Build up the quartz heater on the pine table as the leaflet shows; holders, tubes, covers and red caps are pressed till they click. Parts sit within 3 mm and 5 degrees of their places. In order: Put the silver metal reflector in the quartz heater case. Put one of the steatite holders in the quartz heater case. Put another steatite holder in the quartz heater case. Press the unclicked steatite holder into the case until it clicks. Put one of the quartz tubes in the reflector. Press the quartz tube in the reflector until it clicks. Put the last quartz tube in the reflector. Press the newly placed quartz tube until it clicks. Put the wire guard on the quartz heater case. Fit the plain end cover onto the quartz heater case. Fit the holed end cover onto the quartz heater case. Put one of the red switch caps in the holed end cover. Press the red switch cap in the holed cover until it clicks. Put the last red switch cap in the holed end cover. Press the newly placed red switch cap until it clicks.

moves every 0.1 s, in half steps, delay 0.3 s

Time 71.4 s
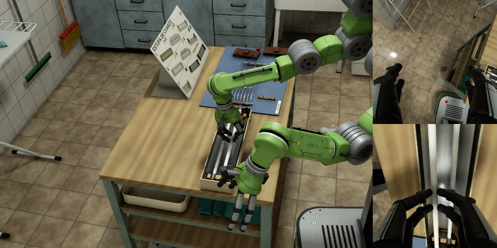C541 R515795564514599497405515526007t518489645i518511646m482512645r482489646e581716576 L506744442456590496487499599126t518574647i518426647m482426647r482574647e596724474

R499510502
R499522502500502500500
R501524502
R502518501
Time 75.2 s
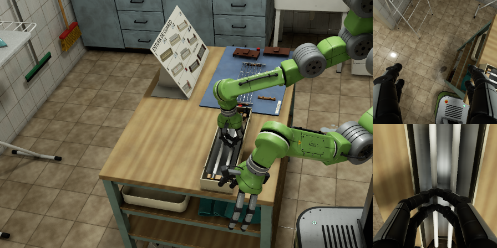C541 R514800564506600498404506527000t518494646i518506647m482506646r482495645e584720576 L507744442456590496487498599126t518574647i518426647m482426647r482574647e596723474

Rm500491497
R508526502r500509499
R505512504
R503494503t500505498i500490496m500491497
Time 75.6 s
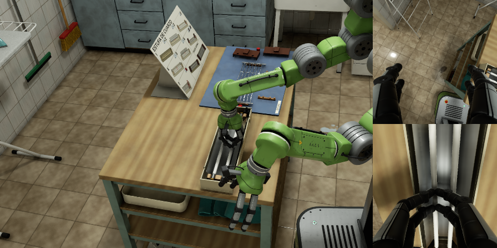C541 R514800564506600499404506527000t518494646i518507646m482507646r482494644e584720576 L507744442456590496487498599126t518574647i518426647m482426647r482574647e595724474

R503468503t500502499i500493497m500493498r500505500
R504440507t500498500i500500499m500499499r500499500
R512424530t500495501i500504500m500503500r500494501
R519426559t500497500i500503500m500502499r500495500
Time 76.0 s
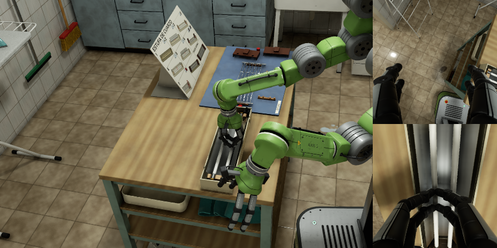C541 R515799564507600498404507527000t518495646i518506647m482507647r482495645e585720576 L506744442456590496487499599126t518574647i518426647m482426647r482574647e595724474

R524452586502500501500t500493501i500508501m500507500r500491501
R525482603502500501500t500489500i500512500m500512500r500488500
R527498611500502500500t500484500i500516500m500516500r500484500
R527500613t500482500i500518500m500518500r500482500
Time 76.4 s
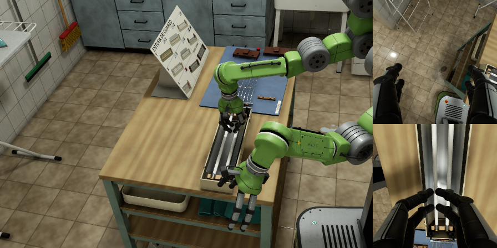C541 R516785572505600498404506527003t518490647i518509646m482509646r482491646e589715579 L506744442456590496487498599126t518574647i518426647m482426647r482574647e596724474

R527500611502502501500t500482500i500519500m500519500r500481500
R530500610503500503500t500482500i500519500m500519500r500481500
R530500610503500503500t500482500i500519500m500519500r500481500
R530500610t500482500i500519500m500519500r500481500
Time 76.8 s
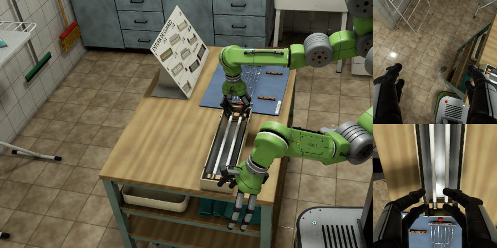C541 R522784599505600497404505528045t518469647i518529647m482529647r482470647e596716587 L506744443456590496487499599126t518574647i518426647m482426647r482574647e596723474

R528500609502502501500t500482500i500519500m500519500r500481500
R527500611
R527500611503502503500
R528500609
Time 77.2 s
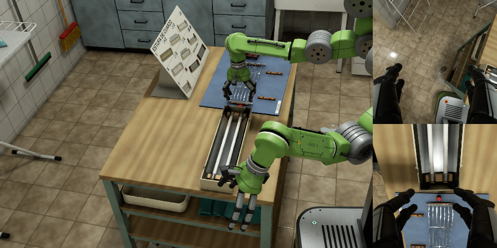C541 R528784619503600498404504528084t518449647i518549647m482549647r482451647e597717592 L506744443456590496487498599126t518574647i518426647m482426647r482574647e596723474

R528498609
R528498609502502501500m500501500
R528498609503502503500
R526502607
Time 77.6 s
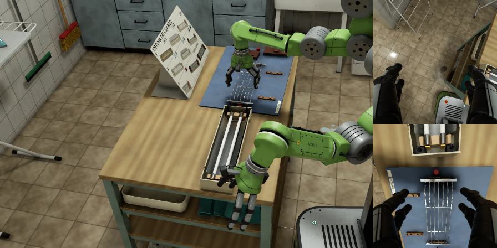C541 R533784643502600498404502529103t518440647i518559647m482559647r482441647e596717600 L506744443456590496487499599126t518574647i518426647m482426647r482574647e596724474

R522522593
R517542573
R512552541
R505550512
